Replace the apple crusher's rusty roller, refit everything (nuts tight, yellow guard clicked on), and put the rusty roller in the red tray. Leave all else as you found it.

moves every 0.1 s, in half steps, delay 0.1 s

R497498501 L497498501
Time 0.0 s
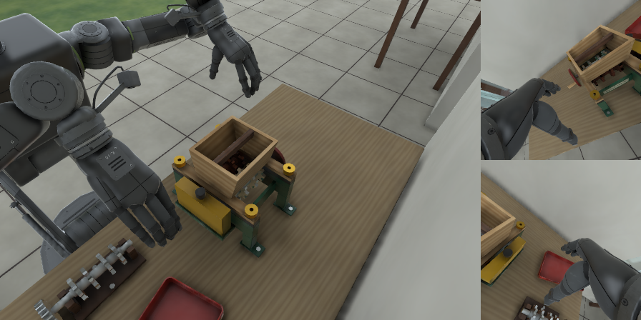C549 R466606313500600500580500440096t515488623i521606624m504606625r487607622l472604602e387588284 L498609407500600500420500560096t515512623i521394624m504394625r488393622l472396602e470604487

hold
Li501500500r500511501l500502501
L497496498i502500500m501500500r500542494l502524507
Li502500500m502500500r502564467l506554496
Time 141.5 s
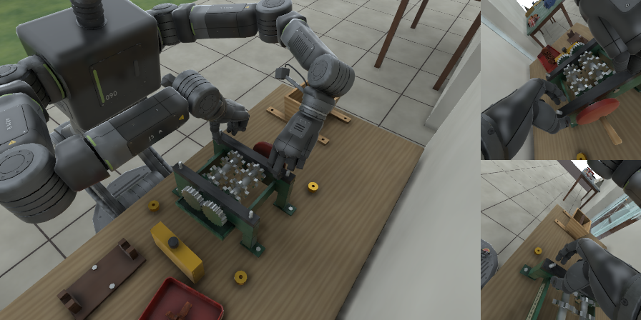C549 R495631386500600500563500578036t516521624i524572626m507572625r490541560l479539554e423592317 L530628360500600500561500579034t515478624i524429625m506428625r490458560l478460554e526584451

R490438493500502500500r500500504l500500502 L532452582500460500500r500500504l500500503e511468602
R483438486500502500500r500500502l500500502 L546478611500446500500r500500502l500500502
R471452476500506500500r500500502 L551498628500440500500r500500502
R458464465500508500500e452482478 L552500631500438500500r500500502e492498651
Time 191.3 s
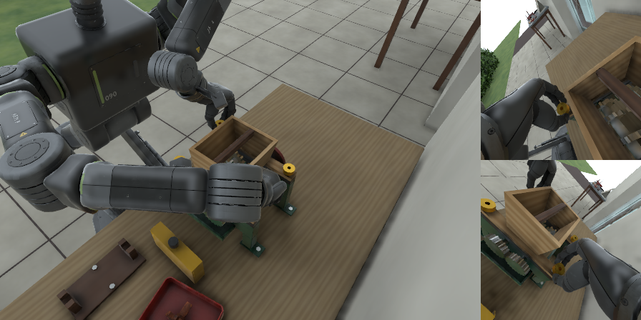C549 R510626327501600500546500589019t515529624i524561625m506563625r490543556l478542551e428590321 L492626388500600501434501424019t515471624i523436625m505438625r489457556l478458551e497547436

L498498503
R499502504 L498502503
R498508506 L498508503
R498512506 L499512504
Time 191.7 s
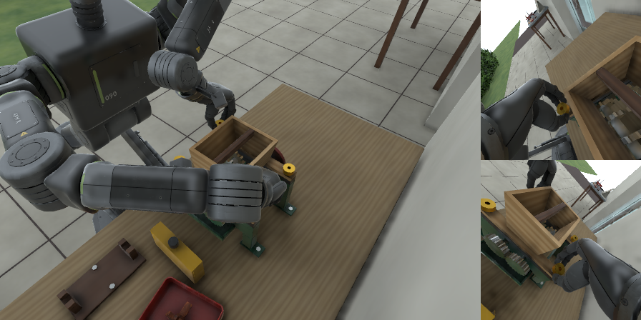C549 R510626328501600500545499589019t515529624i524561625m506563625r490543556l478542551e428591321 L492626389500600501434500425019t515471624i523436625m505438625r489457556l478458551e497547436

R498510503 L499510502
R499506502500508500500 L499506502500508500500
R499502502500522500500 L499502502500522500500
R499500502500540500500 L498498503497540501500
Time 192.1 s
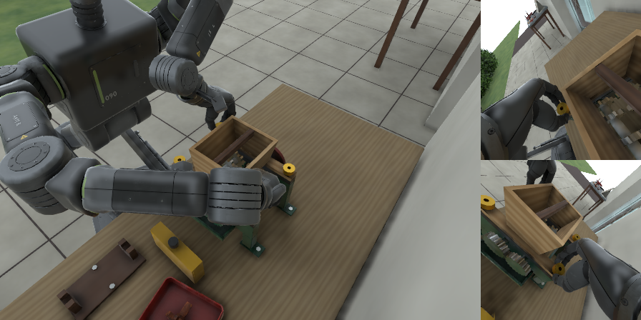C549 R510629328500600501547499588019t514529624i524561625m506564625r490543556l478542551e427592320 L492629389500600501433501426019t515471624i523436625m505438625r489457556l478458551e498548435

R499500502500558500500 L498498503497558501500t500479493m501510496
R499498502500568500500e439482469 L499498502500568500500
R499498502500566500500 L499498502500566500500
R499498502500550500500t504521493 L497498501500550500500
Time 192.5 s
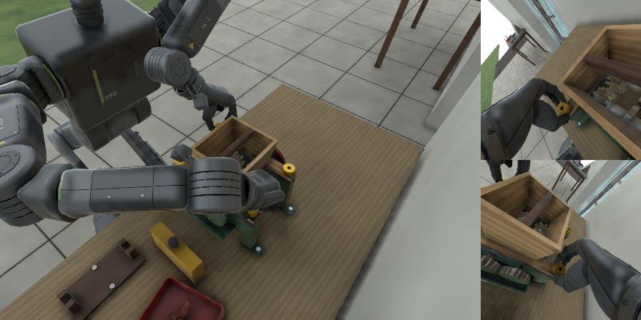C549 R510629328500600500578500563018t514529624i524561625m506564625r490543556l478542551e415589313 L492629389500600500409500458019t515471624i524436625m507438626r489457556l478458551e501546441

R499500502500526500500 L499498502500526500500
hold
hold
R498498503500500500500
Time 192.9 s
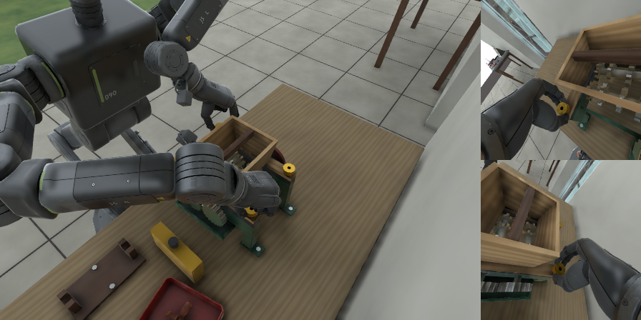C549 R510629328500600500587500549018t514529624i524561625m506564625r490543556l478542551e413588312 L492629389500600500404500474019t515471624i524436625m507437626r489457556l478458551e502546443

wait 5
L498500503
hold
hold
Rt503516496i498492498m499491497 Lt501484495i499509498m499508497
Rt501505499i499497499m500497499 Lt500494499i500503499m500503499
Rt500499500i500501500m500501500 Lt500501500i500499500m500499500
R499500502t500499500i500501500 Lt500501500m500499500
Rt500498500i500502500m500502500 Lt500502500i499498500m500498500
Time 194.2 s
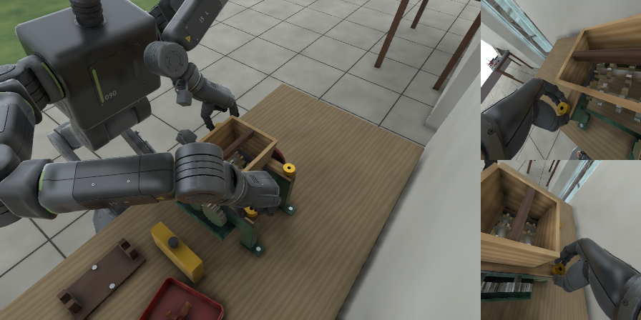C549 R510629328500600500587499549021t514527624i524563626m506565626r490543556l478542551e413588312 L492629389500600500404500473022t515472624i524435625m507436626r489457556l478458551e502546443

Rt500498500i500502500m500502500 Lt500502500i500498500m500498500
Rt501495500i500507500m500506500r500499501l500499501 Lt500506500i500495500m500493500r500501501l500501501
Rt501494500i500509500m500506500r500499502l500499504 Li500493500m500492500r500501502
Rt501496500r500498506l500499503 Li500495500m500494500r500502506l500501504
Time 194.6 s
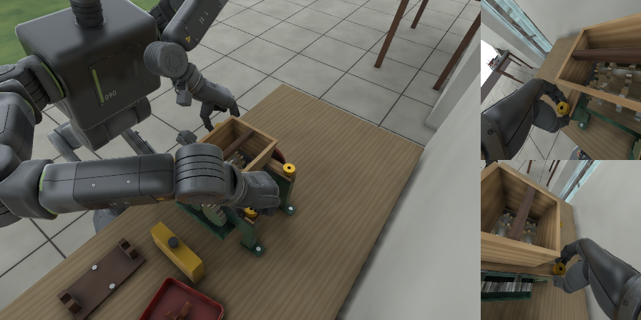C549 R510629328500600500587500549029t514524624i524567626m506569626r490543556l478541552e413588312 L492629389500600500404500473030t515476624i524431626m507431626r490457556l478459551e502546443

Rr500499504l501499506 Li500498500m500498499r500501504l501501503
R500498500500498500500r500499507l501499504 L502498501498498499500r501503504l501501506
R504498493507484507500r500499505l501499504 L504498498489484495500r500501505
R512502486517468514500i500499499 L506500492478468493500l501501504
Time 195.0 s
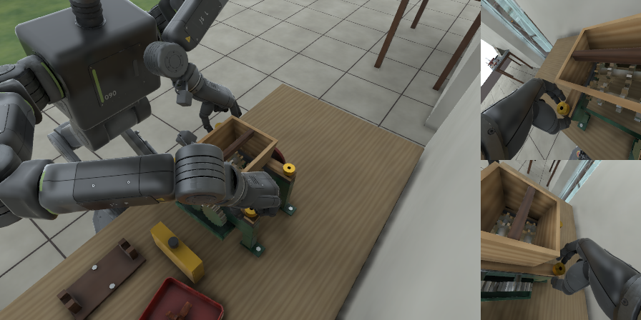C549 R510629327499600502585500552037t515521624i524573626m506572626r490541564l479539558e415589313 L492629389501600498405501470036t515479624i524428626m507428625r490461562l478461557e501546443

R524502497520466513500 L518502498478466493500l500500502e493494500
R537502517513476509500r500500501 L537500510486478496500r500500502l501500501
R518496541 L526498537492490497500r500500501
R480494559e477492484 L494496563
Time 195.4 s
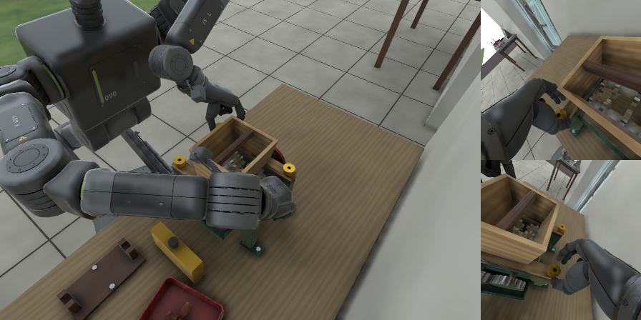C549 R515630328491599511575500566039t514518624i524572625m506572626r490540566l479539559e427592320 L496629388506599488411500455041t515483625i524428626m507428625r490460566l479461559e501545443

R443496534500500500500t503507500i500500501e439494459 L452498547t498492499
R423496485t509511500e426500455 L420496501t491487499
R442496442t505509500e451506472 L431498459t496490499
R482500437t501502500e495506497 L471500442t499498500
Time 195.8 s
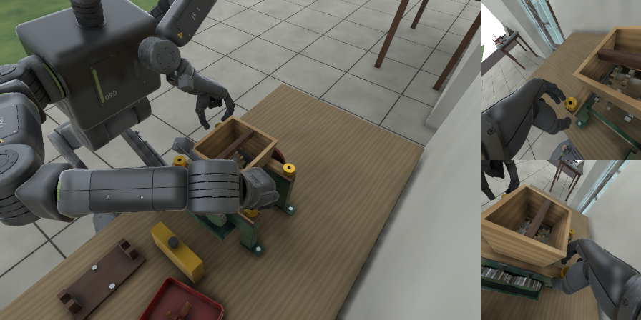C549 R504629329491599510575500566037t516522624i524572626m507577627r490540566l479539559e416591313 L486629392507599487411501454037t514477624i524423626m507428625r490460566l479461559e496543441

R520502448t499499500e535504519 L509500443t501501500
R542504449m497488497e559502535 L527502441t501502500i501513499
R549504477m497484496e563498540 L543500469i500517498m500501500
R555504530i497492499m499488497e558496539 L565500515i499514498m501509499
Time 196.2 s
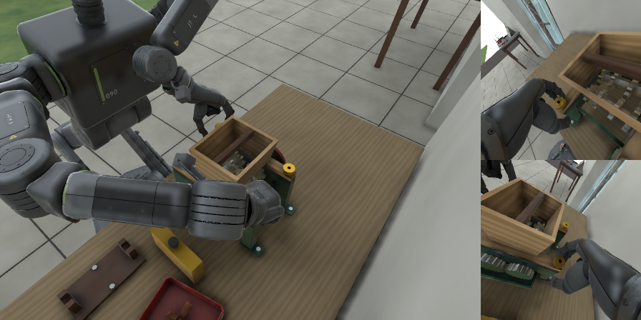C549 R509629323491599511574500567040t515522624i527580626m506574626r490540566l479539559e423592317 L489629385507599488412500453042t515478624i524425626m505418626r490460566l479461559e496545437

R532500574i497491498m500499500e517496514 L551498563i500502500m500510499
R489492591i499497499m501503501e468494479 L508496589i500497501m500503500
R444490544i500501500e434496455 L455496556m501500500
R421494485t508508500e425504454 L417496505t491491499m500498500
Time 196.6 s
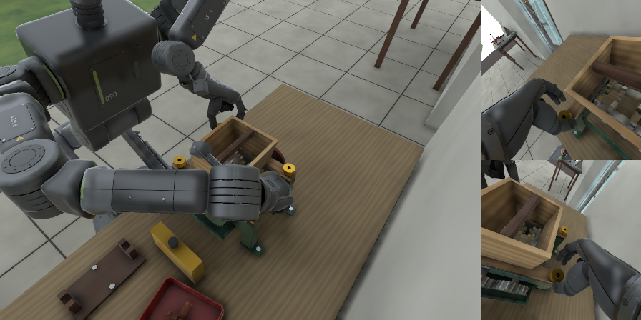C549 R510630333490599510575500566040t512516625i523571625m506571625r490540566l479539559e422591316 L493629394506599487411499455042t520486625i523429625m506429625r490460566l479461559e501543447

R442496442t505507500e453506473 L430496458t493490499
R483502436t501502500 L470500441t498498500
R523504448 L509502443t500500501
R541504446t499499500m497490498 L528502440t501501500i503513499
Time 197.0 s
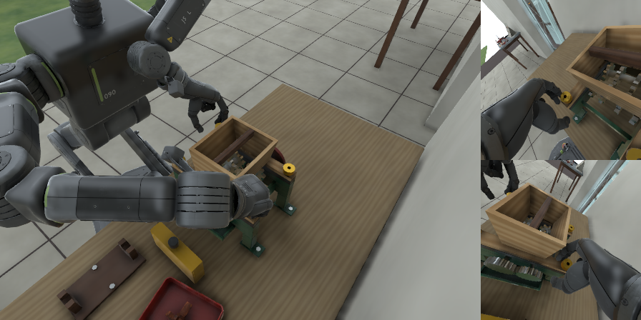C549 R505629326491599511574500567041t516522624i524573625m509584627r490540566l479539559e420592315 L486629388507599488412501453043t514478624i522414626m506427625r490460566l479461559e496544438

R549504477m497485498 L546502468i502518499m501501500
R555504530i498492499m498489498 L566502513i500515498m503508499
R532500574i498491499m500498500e517492514 L551500563i500502500m501510499
R489492591i499497500m500502500 L506496591i500497500m500502500e520484571
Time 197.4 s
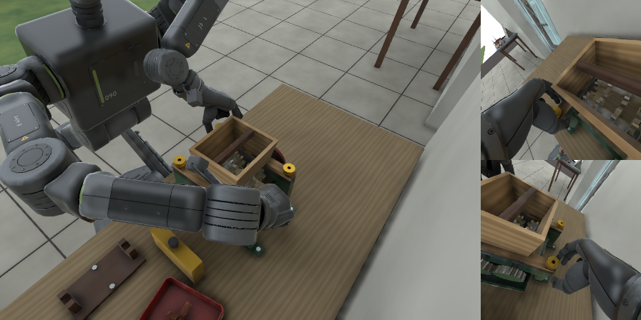C549 R515630328490599511575500566035t514520624i524572625m506569625r490540566l479539559e428592321 L497630388506599488411500455034t516479624i524433625m506428625r490460566l479461559e502546444

R444492544i500500501m500504501 L454494558e486480514
R421494485t508509500i500501500 L418496503t491491499i500497500e461486454
R444496440 L432496457t494491499m500499500e459500432
R484502434t501502500 L471502442t499498500e476512443
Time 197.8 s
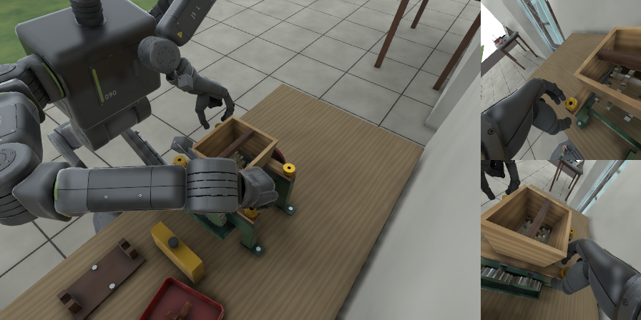C549 R504629330491599510575500566036t515521624i523572626m506572626r490540566l479539559e418590314 L487629393507599487411500455036t515479624i524428625m506428625r490460566l479461559e498542445

R524504446 L509502443i500505500
R541504446t500499500m498489498 L528502440t501501500i501513500
R549506477m498485497 L544502467i500517499
R555504530m499489497 L564502512i499514498m502508499
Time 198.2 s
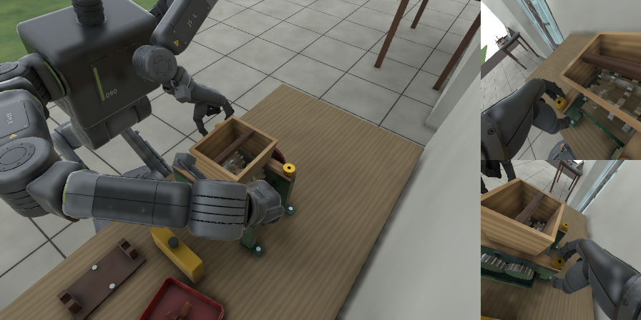C549 R509629323491599511574500567041t515522624i526580626m506574626r490540566l479539559e423592317 L489629385507599488412500453041t515478624i524425626m505419627r490460566l479461559e496545437

R532500574i498491499m500499499 L550498562i500502499m501509498
R489492591i500498500m500502501e468490479 L506494591i500497500m500502499e520482571
R444492544m501504501 L454494558i500495501e486480517
R421494485t508509500i501501500 L418496503m500499501e460488456
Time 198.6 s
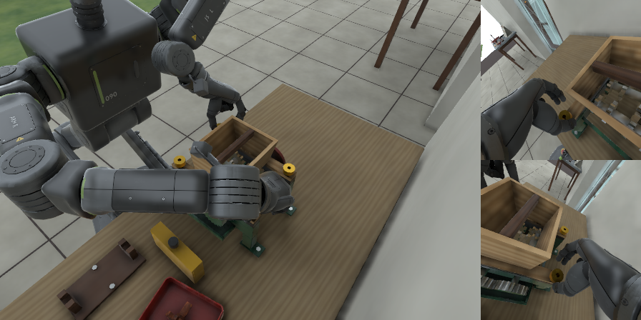C549 R512630332490599510575501566043t509512624i523571625m506571625r490540566l479539559e426591319 L495630393506599487411499455045t524489625i524430625m506429625r490460566l479461559e502544447

R441496441t504508499 L431498456t494491499e457500431
R483500436t501502500i500501500 L471502442t499498500
R523504448 L509502443
R543504447t499499500m497489498 L528502440i501513499
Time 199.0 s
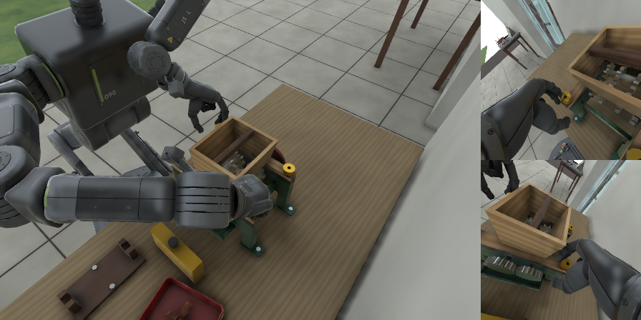C549 R504629327491599511574500567040t516522624i524572625m510583627r490540566l479539559e417592314 L485629389507599488412501453042t514478624i522415626m506428626r490460566l479461559e495543439

R543504469498498499500m497485497 L535502458501498503500i501518499
R538504504495490497500i497492499m498488498 L543502490502490504500i499515498m502508498
R517500536489464491500i498490499m500498500 L529500524511464509500i500502500m501510498
R489494548483432482500i499493499m500502501e520494516 L505496542517432514500i500497500
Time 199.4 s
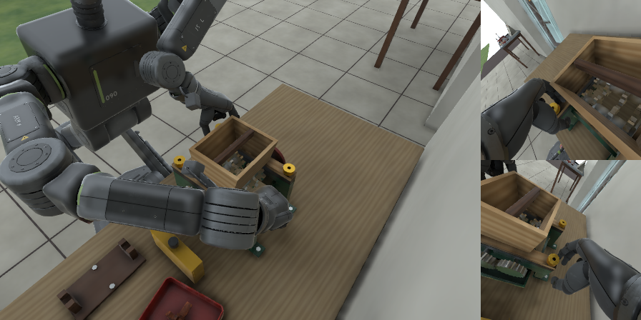C549 R512630324492599508568500573033t515522624i523572625m506568624r490540566l479539559e429592321 L493630384505600492416499445033t515479624i523433625m506428625r490460566l479461559e499546438

R475492537486432481500i500499500m501504501 L488494533515432513500i500495501m500501500
R483496518493460488500i500502500 L489496517510460507500m500499500
hold
R500500500500498500500
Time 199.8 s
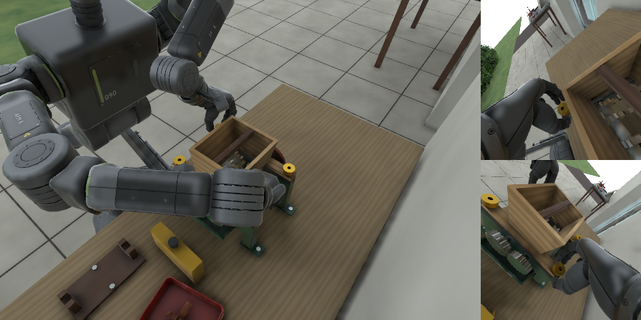C549 R510629328500600500542500591035t515522624i523572625m506572625r490540566l479539559e429592322 L492629389500600500437500422035t515478624i523428625m506428625r490460566l479461559e499548435

hold
L499498502
hold
hold
R502498497504526508500 L501500496492526494500
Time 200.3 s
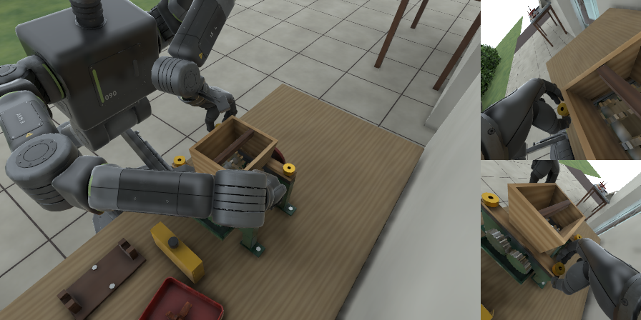C549 R510629328500600500542500591035t515522624i523572625m506572625r490540566l479539559e430592322 L492629389500600500437500422036t515478624i523428625m506428625r490460566l479461559e499548435

R511498488512566518500 L505500489482564488500
R523498494515574520500 L516500494480574484500e508478546
R534496513511552512500 L532498510486552488500
R519498539504524505500e502492501 L524498536494524494500
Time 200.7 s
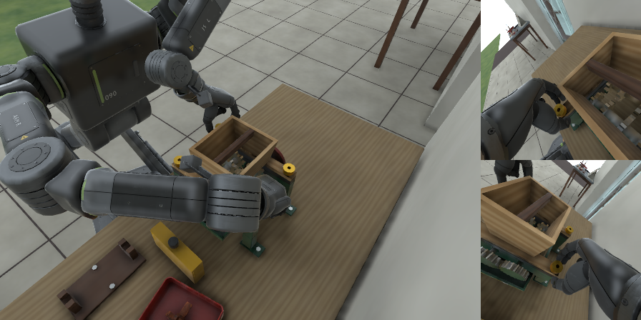C549 R512629326492599508568500573036t515522624i523572625m507572625r490540566l479539559e428592320 L493630387505599491416499445036t515478624i523428625m506428625r490460566l479461559e499546440

R483498558e462488474 L498498561
R443498534t503506500 L454498546
R422498484t508511500 L422498501t492489499
R442496442t505508500 L431498459500500500500t496490499
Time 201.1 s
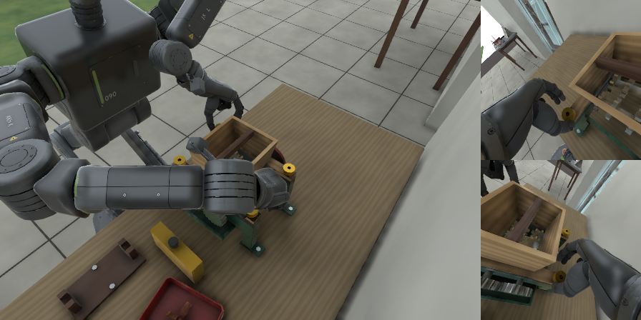C549 R510630333490599510576501565041t512516624i523572625m507572625r490540566l479539559e422590317 L493630394506599487411500455042t518485625i523428625m506428625r490460566l479461559e500543447

R482500437t501502500 L469500443t499498500
R520504448t500499500m499495499 L506500444t501501500
R540504447t499498500m497488498 L525502442i501515499
R549504477m497485497 L544500467i501518498m501502500
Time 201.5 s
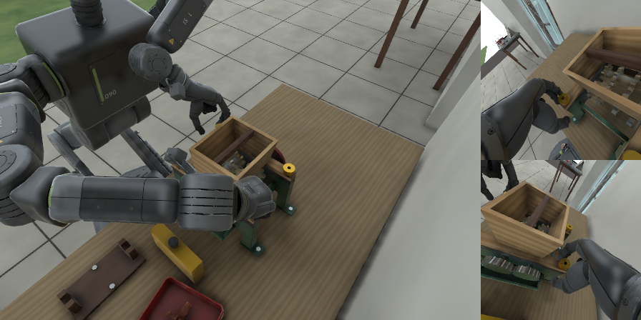C549 R506629326491599511575500567041t516523624i524574625m509584627r490540566l479539559e420592315 L486629388507599489412501453043t514477624i523414626m505426625r490460566l479461559e496544438

R555502530i498491499m499489497e557492541 L564502512i499515498m502510499e536502551
R532498574i499491500m500499500e519490515 L550498565i500502500m501510499e535490577
R488490593i500498500m500503501e470488480 L508496592i500497501m500502500
R443492546e434496455 L454494558i500495501
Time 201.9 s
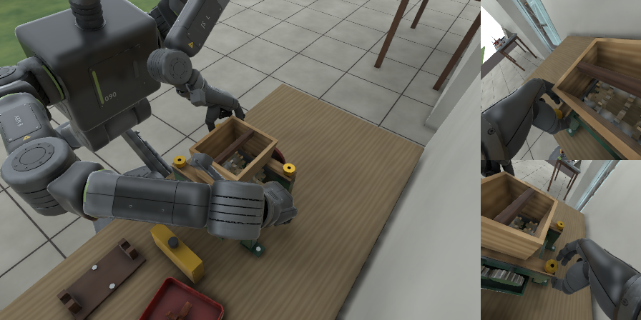C549 R515630327490599511575500566034t515521624i524572625m506568624r490540566l479539559e428591321 L496630387506599488411500455033t515479624i523433624m506429625r490460566l479461559e500545444

R421494485t508508500i500502500e426504455 L420496501t491492499m500498500
R442498439t505507500i500501500e456508473 L431498456t494491499
R483502436t501502500e499504497 L471502442t498497500
R521506447m500495499 L509502443t500499500
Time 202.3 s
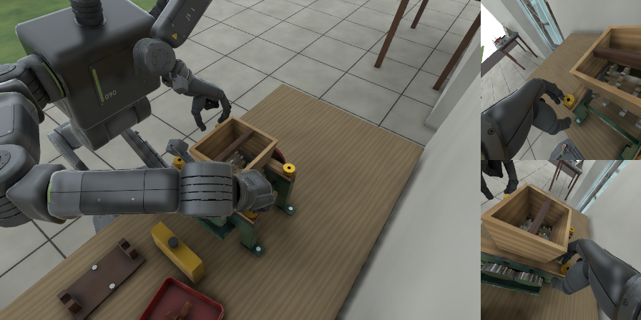C549 R504628329491599510575500566038t515521624i524572625m506577626r490540566l479539559e416591313 L486629391507599488411501454039t515479624i523422626m506428625r490460566l479461559e495542441

R541504446m498489498 L527502439t501501500i502514499
R549504477m498485497 L544502467i501518499m501502500
R555504530i497492499m499489497 L563502513i500514498m502510499
R532500574i498491499m500499500 L550498565i500502499m501510498
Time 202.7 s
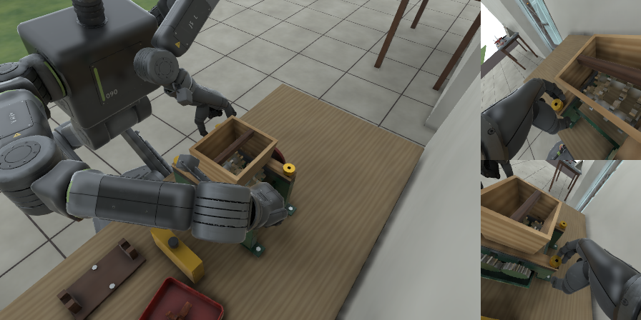C549 R511629322491599511575500566038t516522624i525578626m506572625r490540566l479539559e425592319 L490629383506599488411500454039t515478624i524428625m506421626r490460566l479461559e496545437

R489492591i500498500m500503501e470492480 L509496590i500497500
R444492544e435492457 L455496556i500495501m501500500
R421494485t508508500i501502500e426500455 L417498502t491491500m500498501
R441496441t505507499i500501500e451508472 L430498458t494491499
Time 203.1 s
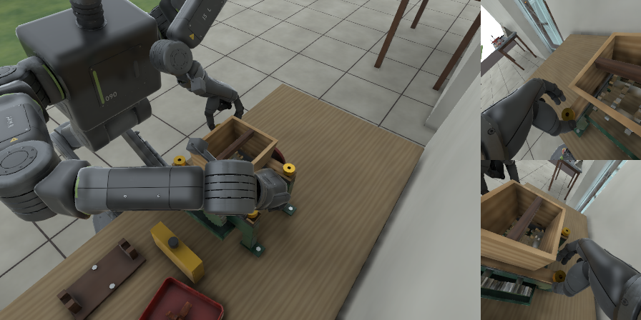C549 R510630333491599510575501566041t512516625i524571625m506572625r490540566l479539559e422591316 L493630394506599487411499455041t519486625i524429625m507430625r490460566l479461559e501543447

R483502436t501502500e499506497 L471500442t499498500
R521506447 L510502442
R540506447t499499500m498488498 L528502440i501514499
R549504477m498485497 L544500467i500518499e514508507
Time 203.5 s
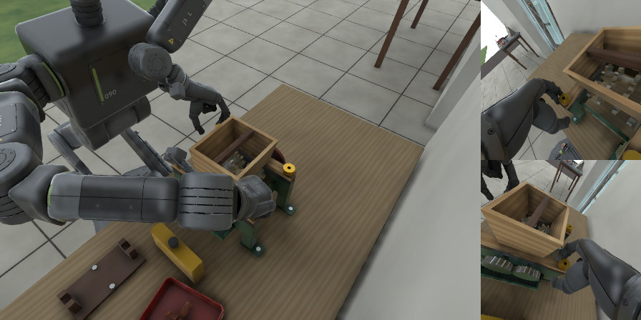C549 R506629326491599511574500567042t516522624i524574625m508584627r490540566l479539559e419591315 L486629388507599489412501453043t514478624i523415626m506426626r490460566l479461559e495544438

R556504528i497492499m499489497 L564502512i499514498m502509498e534500549
R533500573i498491499m500499500 L550498562i500502500m500510498
R489492591i500498500m500503501 L509496590i500497500m500503499
R444492544 L455496556i500495501m500500501
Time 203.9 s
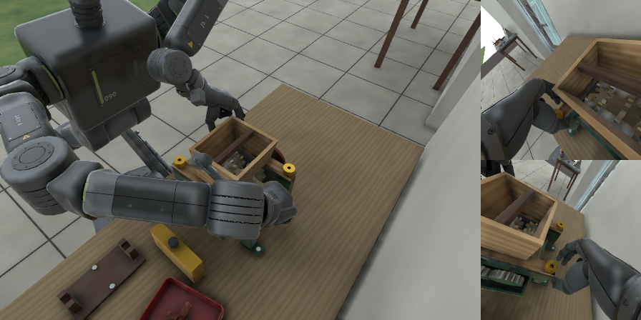C549 R515630327490599511575500566034t515521624i523572625m506568624r490540566l479539559e428591321 L496630387506599488411500455033t515479625i524433624m506428625r490460566l479461559e500544444

R421494485t508508500i501501500e429500455 L420498501t491492499m500498501
R442498442t505507500i500501500e456502473 L431498456t494491498
R483502436t501502500 L471500442t499498500m500499500
R521504447 L509500443
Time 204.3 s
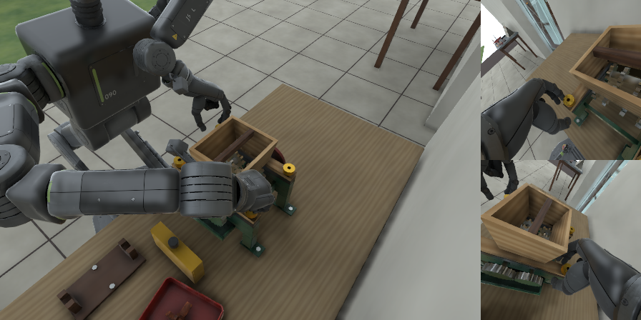C549 R504629329491599510575500566038t515521624i524572625m507576626r490540566l479539559e416591313 L486629391507599488411501454039t514479624i523422626m506428626r490460566l479461559e496542441

R541504446t499499500m498489498 L526502440i501515499
R549504477m498485497 L544500467i501518498
R555504530i497492499m499489497 L563502513t501500500i499514498m502510498e534500549
R532500574i498491499m500499500 L551498563i500501500m501510498
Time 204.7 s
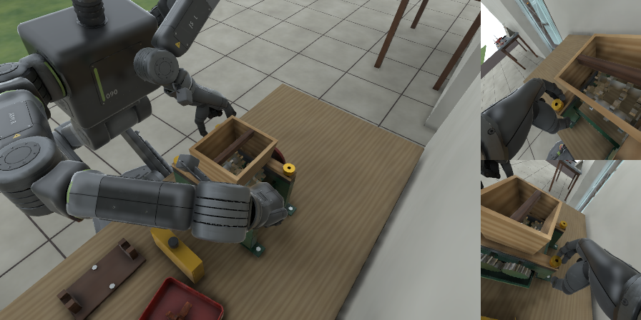C549 R511630322491599511575500566037t515521624i524576626m506570624r490540566l479539559e428592320 L492630383506599488411500454036t514478625i524431625m506424626r490460566l479461559e498545439

R489492591i500498500m500503501e472490481 L509496590i500496501
R462490549493474493500e470510477 L475496555504474505500m500500501
R469492499488432482500t509508500e521538512 L469498499520432513500t491492499m500498501
R488498463486420478500t506510500i500501500e554544534 L485498458522420517500t493488498
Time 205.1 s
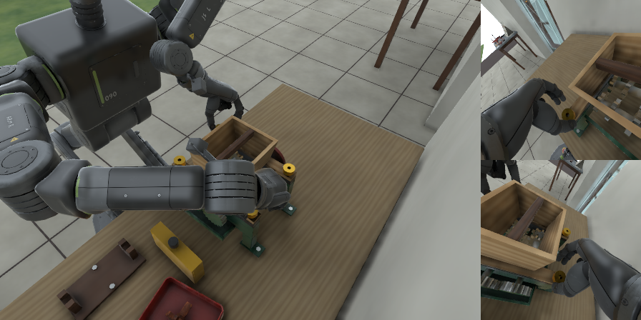C549 R511629333491599508572501569042t511514624i523571625m506571625r490540566l479539559e423591317 L494629394506599488413499451044t520488625i524429625m507430625r490460566l479461559e500543446

R499508466492448487500t501505500 L496502459515448513500t497493499m500499500
R500506486498480496500 Lt499498500
Rt499499500 Lt501501501
Rt499498500 Lt502503501
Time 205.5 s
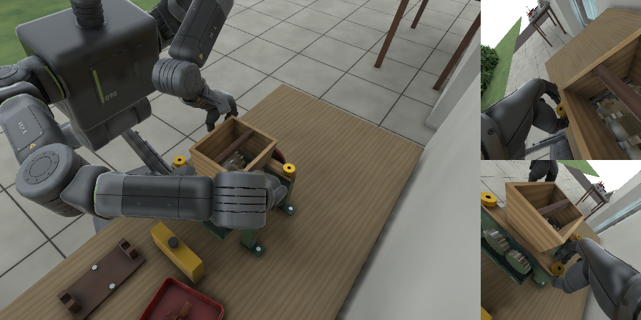C549 R511630328500600500542500591034t516523624i523572625m506572625r490540566l479539559e431597322 L492630388500600500437500422033t513476624i524428625m507428626r490460566l479461559e497547435

Rt499498500
Lt501501500
R500502500 L503500499500498500500
R500502500 L503500499
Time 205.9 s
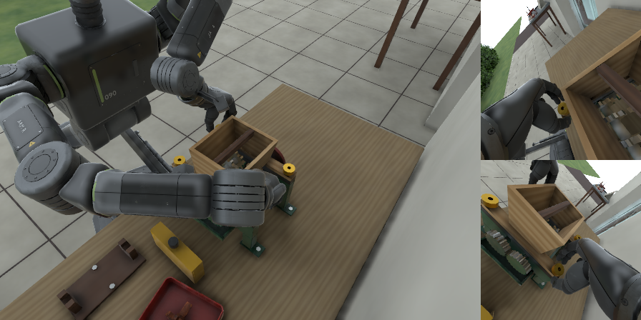C549 R510629328500600500542500591035t516521624i523572625m506572625r490540566l479539559e431597322 L492630389500600500437500423036t515479625i524428625m507428626r490460566l479461559e497547435

hold
hold
R498498503498480499500t500502500i500499500m500499500 L497498505500482500500t500497500i500502500m500502500
R499498502497464501500t500507500i500493500m500493500 L497498505501466498500t500492500i500507500m500508500e492502487
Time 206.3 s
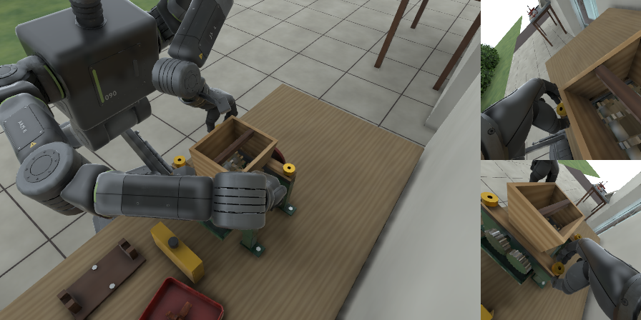C549 R510630328500600500542500591036t515521624i523572625m506572625r490540566l479539559e432597323 L492630388500600500438500422036t515479625i524428625m507428626r490460566l479461559e497547434

R499498504499468502500t500512500i500489500m500489500 L498500503501470498500t500487500i500512500m500513500
R498498503t499511500i500489500m500488500 L498498503500486500500t500487500i500512500m500513500
Rt500503500i500497500m500498500 L498498503t501493498i499502499m500503498
R497498501498506499500t501511496i499495498m500497498r500500499l500500499 L497498501500504500500t502480492i498505497m499507495r500499498l500500498
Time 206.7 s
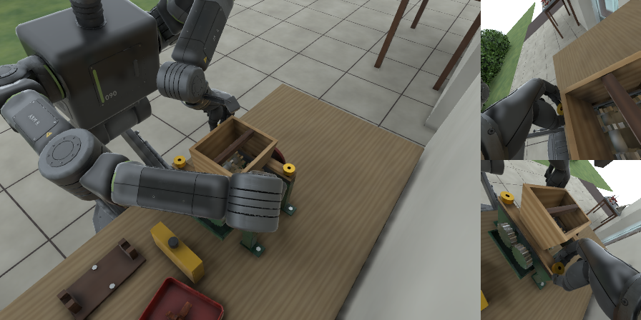C549 R510630328499600500526500597021t515528625i524565626m506563626r490540566l479539559e437595328 L492630389501600500451500413021t515472626i524437626m507436627r490460566l479461559e496547433

R497498501498530499500t503524490i498489495m500492494r500500497l500500497 L499500502500532500500t503468486i497511495m499513492r500500497
R496498502500558500500t503527489i498487495m500489494 L498498503500560500500t503467486i498514495m499515493l501500497e501488517
R496496502500580500500t503524492i498486496m500489496r500500497 L499496504500582500500t503468486i498515495m499516493r500500497
R498494503500596500500t504526490i498484495m499487495r500500497l501501498 L499496504500596500500r500500497l501499498
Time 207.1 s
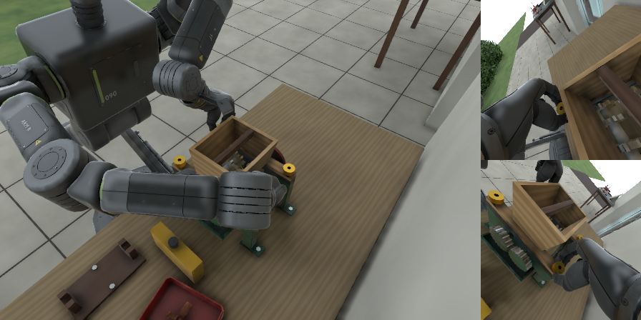C549 R510630327499600499542501591018t515531623i524565625m506563624r490540564l479539557e431597322 L492630388500600500436500423019t516469624i523436625m506436625r490460563l479461557e496547434

R498494503501602498500t505529488i497482494m499485494l501501498e415496448 L499496504500604500500t501468486l500500498
R498496503501600498500t506530487i497482494r500500497l501501498 L499496504500602500500t499468486i498516494r500500497l500500498e548514558
R499496504499584497500r500500497l500500498 L501496503498584499500
R499496504501550498500l500500498 L501496503498550499500t495469486m500513494r500499497l500499498
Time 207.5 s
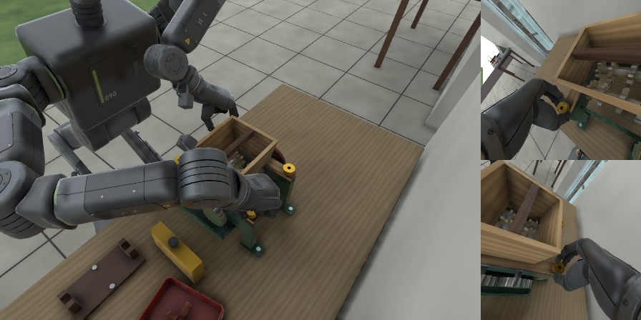C549 R510630327499600500588501547017t514531624i524565625m506563625r490540561l479540555e415597312 L492630389500600500402500478017t521469624i523436625m505438625r490460560l479460555e501546444

Rt506531487r500501497l500500498
Lt491469486r500499498l500499498
hold
Rt506524491i497486496m499489496l500501499 Lt492473489i499514495m500510495r500499499
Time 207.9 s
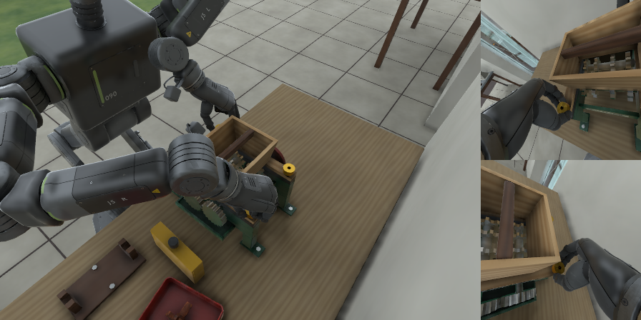C549 R510630327500600501596500526017t514531624i524564625m506563625r491541557l479540552e411595310 L492630389501600500400501500016t523469624i522436625m505439624r490459557l478459552e505547448

R499496504498490499500t502511497i499494498m500495498 L500496500500492500500t495489496i500506498m500504498
R501496503498480499500t500499500i500501500m501500500l500500501 L500496500500480500500t500501500i500499500m500499500r500500501l500500501
R501496503500472500500m501501500r500500501l500499501 L500496500500472500500
R499496504500470500500t500499500i500502500m500502500 L499496502500468500500t501501500i500498500m500499500
